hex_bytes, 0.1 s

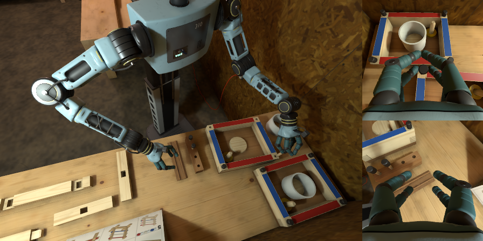R -16 757 222, 69 71 -16, -24 1 -97, 41, tips 18 -29 131, 19 28 131, -19 29 131, -19 -29 132. L 530 719 261, 20 69 -69, -96 0 -27, 0, tips 19 4 131, 19 -9 130, -19 -15 131, -19 19 131. Base. Camera 906, 3 86 50, 100 -4 0

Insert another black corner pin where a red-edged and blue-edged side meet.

800800800800800800A338008008008008008008008008008008008007EA7E3802800800800FFF800800800800800800800800800800800800800800800
